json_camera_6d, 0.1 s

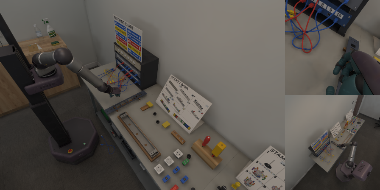R -247 6 1379, -12 60 79, 81 -40 43, 15, tips 17 26 106, 17 68 108, 6 44 74, -10 40 66, -22 39 59. Base. Camera 1842, 2 -71 -70
{"arm": {"position": [-0.247, 0.006, 1.379], "rotation": [-0.577, -0.693, 0.432, 0.807, -0.404, 0.430], "gripper": 0.015, "thumb": [0.017, 0.026, 0.106], "index": [0.017, 0.068, 0.108], "middle": [0.006, 0.044, 0.074], "ring": [-0.010, 0.040, 0.066], "little": [-0.022, 0.039, 0.059]}, "base": [0.000, 0.000, 0.000]}

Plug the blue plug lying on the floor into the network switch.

{"arm": {"position": [-0.247, 0.006, 1.379], "rotation": [-0.577, -0.693, 0.432, 0.807, -0.404, 0.430], "gripper": 0.014, "thumb": [0.018, 0.026, 0.107], "index": [0.017, 0.067, 0.108], "middle": [0.006, 0.044, 0.074], "ring": [-0.010, 0.040, 0.066], "little": [-0.022, 0.039, 0.059]}, "base": [-0.002, 0.000, 0.000]}
